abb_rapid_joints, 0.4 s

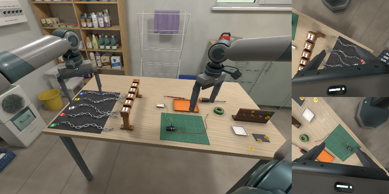R joints -11 109 7 117 105 -78 27, 438 -515 219, 0 0 -100, -3 100 0, 128. L joints 97 2 -85 55 93 -98 53, 726 -27 251, -1 -1 -100, 0 100 -1, 128. Torso joints 694. Camera 132 -44 633, 71 -37 -60, -47 -88 0
T_ROB_R: MoveAbsJ [-10.9,108.7,7.2,117.2,104.6,-77.9,27.1], vmax, fine, tool0;
T_ROB_R: g_MoveTo 128.0;
T_ROB_L: MoveAbsJ [96.8,2.4,-84.9,54.7,93.3,-97.8,53.0], vmax, fine, tool0;
T_ROB_L: g_MoveTo 128.0;
Set_torso [693.9];

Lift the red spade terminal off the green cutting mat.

T_ROB_R: MoveAbsJ [-31.5,114.5,16.1,118.6,101.0,-65.3,12.2], vmax, fine, tool0;
T_ROB_R: g_MoveTo 88.0;
T_ROB_L: MoveAbsJ [94.7,3.2,-77.1,58.6,100.5,-96.6,56.5], vmax, fine, tool0;
T_ROB_L: g_MoveTo 88.0;
